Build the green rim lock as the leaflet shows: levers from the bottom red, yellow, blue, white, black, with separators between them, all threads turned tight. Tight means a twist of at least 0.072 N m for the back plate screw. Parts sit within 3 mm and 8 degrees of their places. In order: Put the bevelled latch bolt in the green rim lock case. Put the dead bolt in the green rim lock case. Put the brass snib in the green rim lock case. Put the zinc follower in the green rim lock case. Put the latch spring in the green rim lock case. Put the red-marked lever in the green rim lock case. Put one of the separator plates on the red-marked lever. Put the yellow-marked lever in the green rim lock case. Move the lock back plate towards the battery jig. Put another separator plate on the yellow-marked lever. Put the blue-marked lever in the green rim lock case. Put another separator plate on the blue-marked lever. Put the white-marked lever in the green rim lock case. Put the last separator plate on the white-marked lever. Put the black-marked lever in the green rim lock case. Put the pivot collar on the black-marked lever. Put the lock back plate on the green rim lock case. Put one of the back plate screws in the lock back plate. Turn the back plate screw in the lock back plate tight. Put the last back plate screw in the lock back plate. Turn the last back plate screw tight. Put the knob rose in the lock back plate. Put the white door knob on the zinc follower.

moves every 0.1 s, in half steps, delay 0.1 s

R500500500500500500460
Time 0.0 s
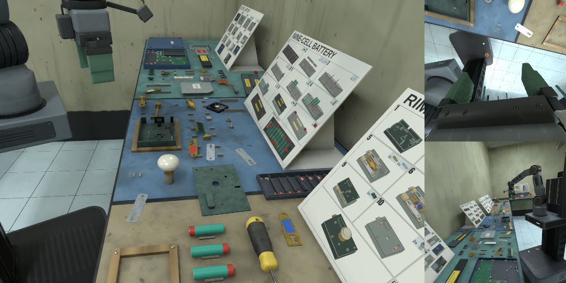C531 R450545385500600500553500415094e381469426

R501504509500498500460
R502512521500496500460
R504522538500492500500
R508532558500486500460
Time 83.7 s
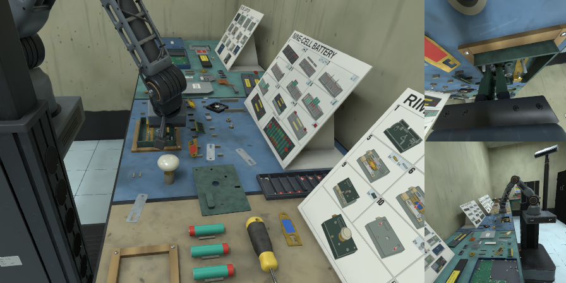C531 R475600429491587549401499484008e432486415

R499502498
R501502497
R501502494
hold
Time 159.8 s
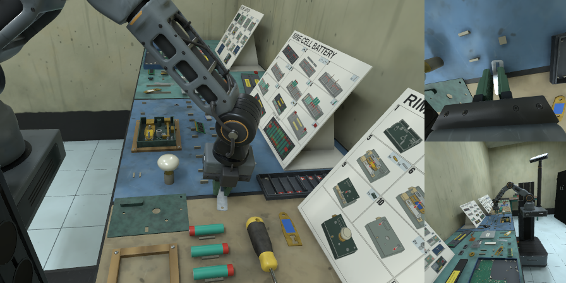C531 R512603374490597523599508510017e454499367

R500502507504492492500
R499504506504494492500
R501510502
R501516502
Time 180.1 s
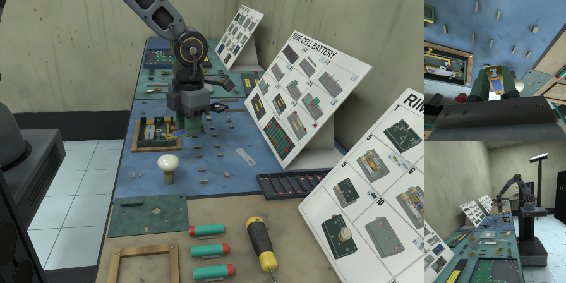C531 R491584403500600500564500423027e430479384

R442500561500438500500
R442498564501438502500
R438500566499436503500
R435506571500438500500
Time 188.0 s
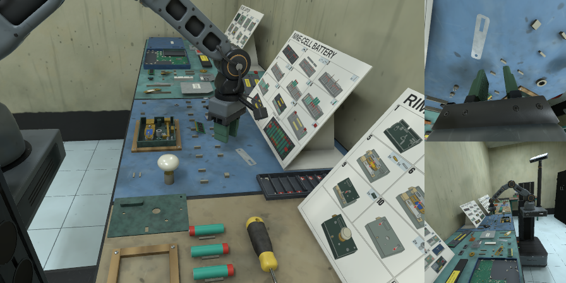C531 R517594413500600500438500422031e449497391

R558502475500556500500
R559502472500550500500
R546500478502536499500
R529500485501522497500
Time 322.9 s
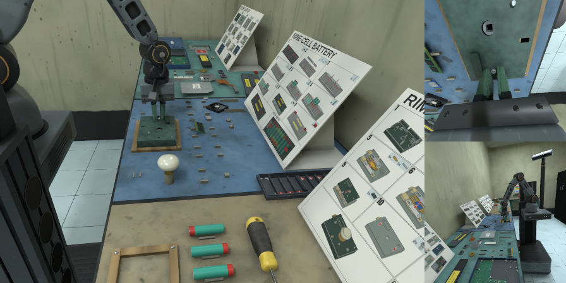C531 R465599451500600499404499471012e424481424

R488500493500402500500
R492500491500392500500
R493500490500392500500
R496500491500390500500
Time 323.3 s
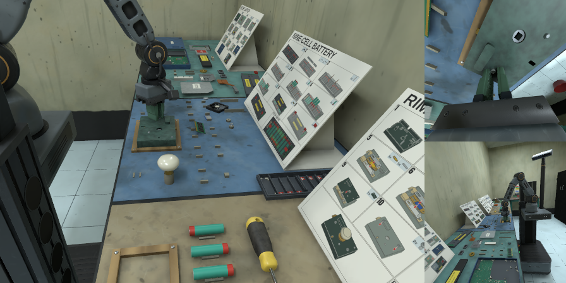C531 R463600449501600499449500414012e423481423

R498500489500392500500
R499500488500392500500
R502500489500394500500
R506500491500392500500
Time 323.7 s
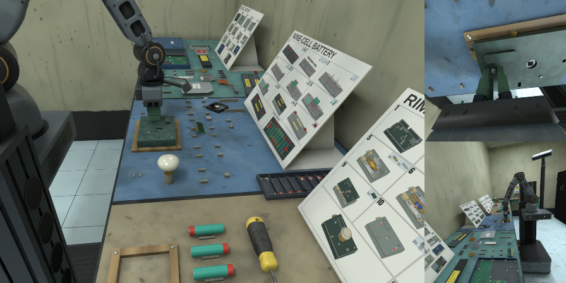C531 R462600447501600500529500404012e422480422

R507500493500390500500
R507498493500392500500
R511498495500392500500
R513500498500392500500
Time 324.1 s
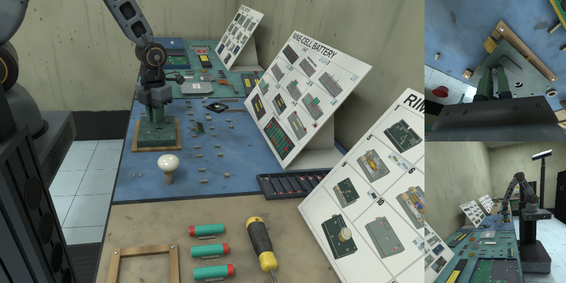C531 R464599445501600501590500457012e423480420

R509502499500418500488
R504500499499460498500
hold
hold
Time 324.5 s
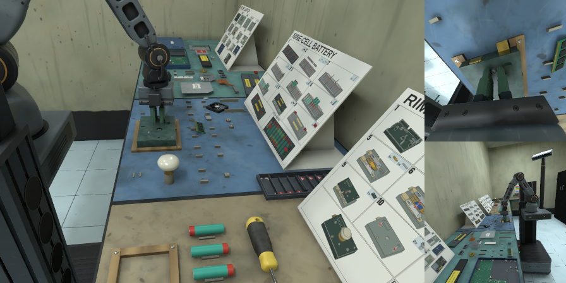C531 R466599445501600501600499505011e424480420

hold
hold
R497500499500524500500
R493500500500570500500
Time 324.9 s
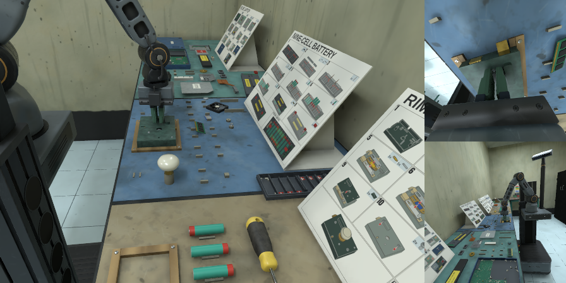C531 R466599445501600501600499501008e424480420

R489500502501598502500
R489500505501606502500
R490500507500608500500
R491500508500606500500
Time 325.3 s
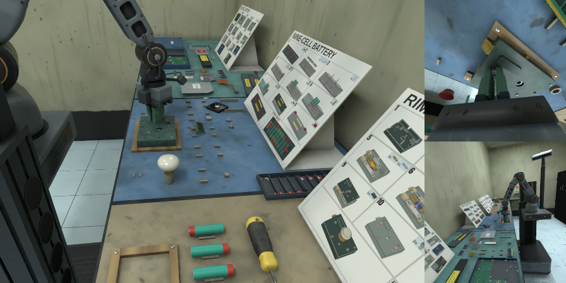C531 R464599446501600500575499434008e423480421

R494500509501606502500
R495500511501608502500
R498500511500608500500
R501500512500608500500
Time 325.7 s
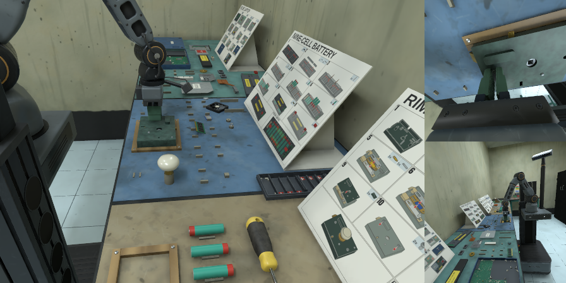C531 R463599448501600499502499400008e422480422

R502500511502608499500
R504500509502608499500
R506500508500608500500
R507500507500608500500
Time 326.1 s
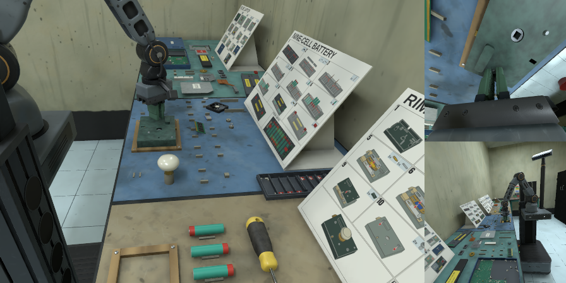C531 R464599450501600499428499431008e423481423

R506500505502584499500
R504500502502540499500
hold
hold
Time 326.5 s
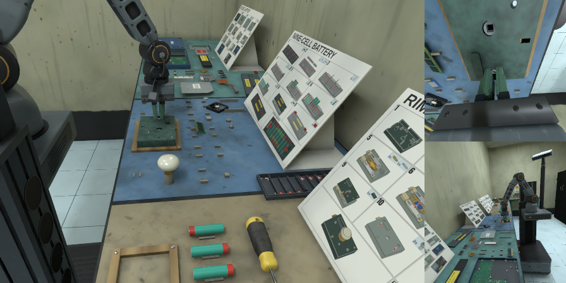C531 R465599451500600499404500474008e424481424

R498500501500500500510
R498500501500500500505
hold
hold
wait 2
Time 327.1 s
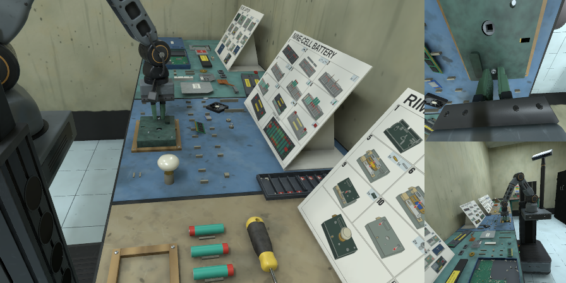C531 R465599451500600499403500474013e424481424

R500500500500492500500
R495500496500454500500
R489500495500412500500
R491498494500394500500
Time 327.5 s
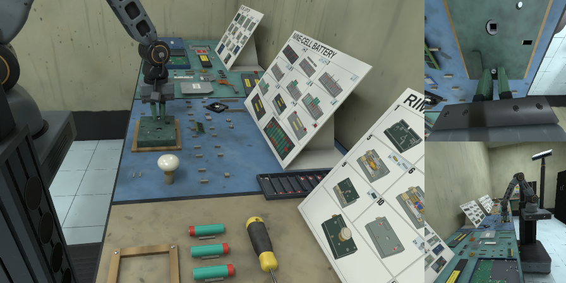C531 R464600451500600499409500459013e423481424

R493498493500392500500
R495500489501392502500
R497500488498392501500
R499500488500392500500
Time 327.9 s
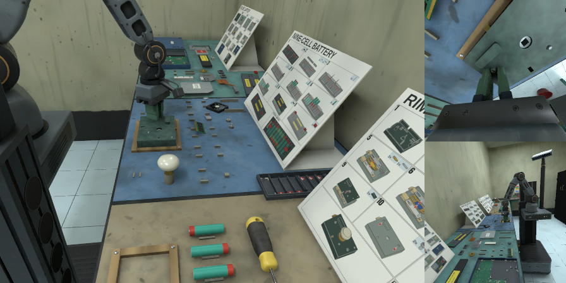C531 R462599449501600500468500405013e422480422

R500500490500392500500
R505500489500392500500
R506500491500392500500
R507500493500392500500
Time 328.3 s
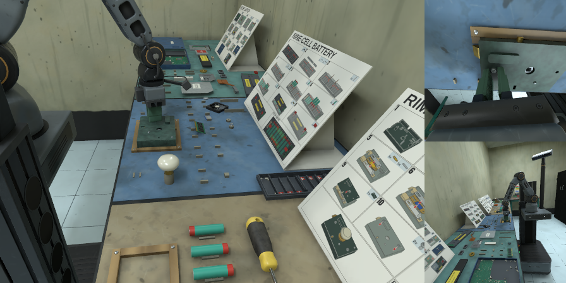C531 R463599446501600500548500412013e422480421

R508500494500392500500
R512500497500394500500
R513500498500398500487
R507500500500436500500
